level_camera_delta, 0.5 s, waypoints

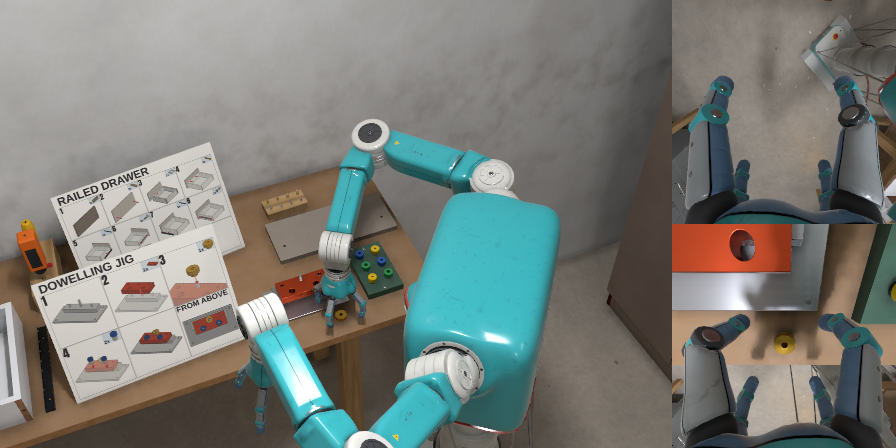R -63 1513 1233, 0 100 0, 91 0 -41, 95, tips 0 -55 123, 55 0 123, 0 54 123, -54 0 123. L -166 1212 795, 0 100 0, 32 0 95, 126, tips 0 73 123, 73 0 123, 0 -73 123, -73 0 123. Base. Camera 1560, -3 70 71, 100 5 0

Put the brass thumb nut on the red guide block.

R500505500500501500477t500512500i488500500m500488500r512500500 L500500500 B500500500
